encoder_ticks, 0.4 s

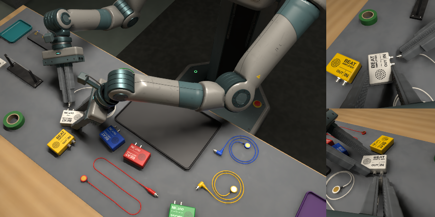R joints 19 21 7 104 55 -83 164, 680 -282 26, 58 54 -61, 50 -83 -26, 10. L joints 49 -6 -46 73 -141 72 -9, 715 -207 22, 32 -56 -77, -86 -51 1, 49. Torso joints 673. Camera 954 306 863, -43 -31 -85, -58 82 -1
2268,2292,2125,3226,2679,1106,3908,10,2611,1985,1523,2880,448,2862,1944,49,673

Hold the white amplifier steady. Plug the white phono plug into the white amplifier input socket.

2292,2298,2107,3211,2671,1080,3925,0,2612,1984,1523,2878,449,2864,1944,39,673
